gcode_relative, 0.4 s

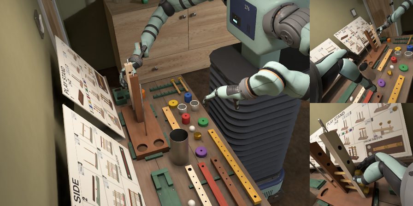R 550 -76 148, 3 92 -39, 100 -4 0, 19, tips 13 21 105, 18 53 106, 3 53 106. L 327 313 262, 2 -31 -95, -88 45 -16, 81, tips 13 10 103, 18 -89 104, 3 -90 105. Base. Camera 691 941 882, -18 -75 -64, -95 30 -9

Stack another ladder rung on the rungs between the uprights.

T1 G91 G1 X5.9 Y-14.9 Z-0.1 A-3.4 B0.0 C0.7 S28.9
T1 M100 (thumb) -0.1 -0.4 0.0
T1 M100 (index) 0.0 2.6 0.0
T1 M100 (middle) 0.0 4.1 -1.1
